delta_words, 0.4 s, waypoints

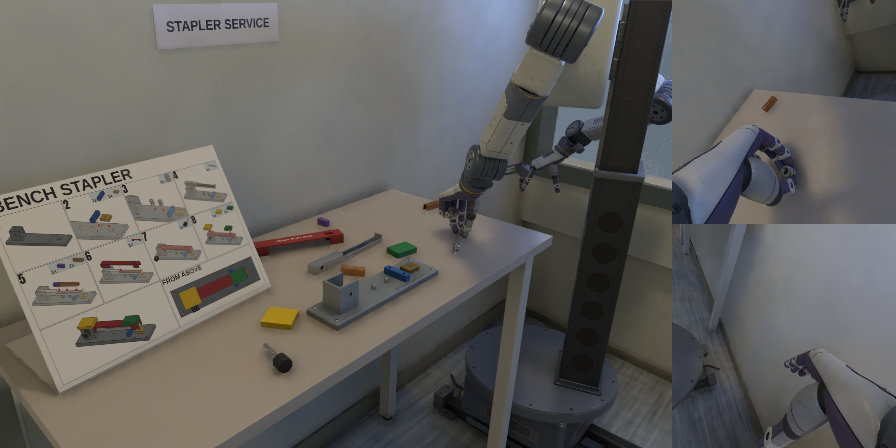R 710 630 1861, 0 100 0, -98 0 17, 96, tips 15 -12 123, 21 106 124, 4 106 125, -13 107 122, -28 104 102. L 299 521 1235, 0 100 0, 26 0 -97, 13, tips 15 -31 125, 24 -60 126, 6 -60 125, -10 -40 66, -21 -39 60. Base. Camera 1339, 0 38 93, 100 0 0

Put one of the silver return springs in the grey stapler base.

R right 0 L right 0 close 13t500494498i500505500m500504499r500500500l500500500 B500500500
